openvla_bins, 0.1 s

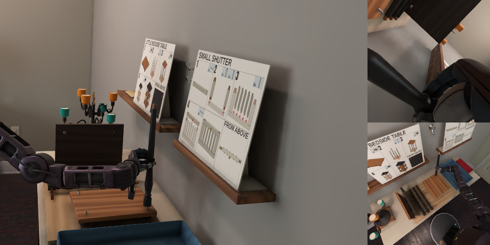R -119 140 1439, 76 -8 64, -64 -26 72, 17, tips 13 22 104, 18 50 105, 4 55 105, -10 52 103, -23 51 92. Base. Camera 707, 9 -97 -23

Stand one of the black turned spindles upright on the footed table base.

127 129 128 128 128 128 9 128 128 128 128 128 128 128 128 128 128 128 128 128 128 128 128 128 128
